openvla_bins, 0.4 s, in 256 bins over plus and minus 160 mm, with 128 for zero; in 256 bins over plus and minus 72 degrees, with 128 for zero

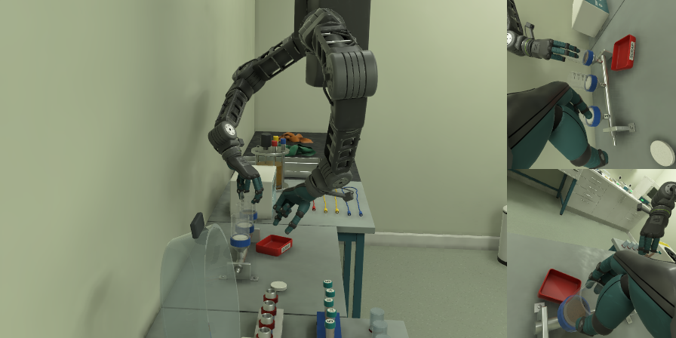R -15 93 1899, 0 97 24, 72 17 -67, 47, tips 16 14 125, 25 76 126, 6 76 126, -10 43 55. L 81 156 1625, -52 85 -4, 41 22 -88, 38, tips 15 -11 125, 15 -83 126, 6 -44 74, -10 -40 66. Base. Camera 718, 1 -97 -24

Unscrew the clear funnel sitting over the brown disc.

128 128 129 129 160 136 158 127 118 128 128 137 128 128 136 128 128 127 131 128 128 128 128 128 128 100 128 128 128 128 128 128 128 128 128 128 128 128 128 128 128
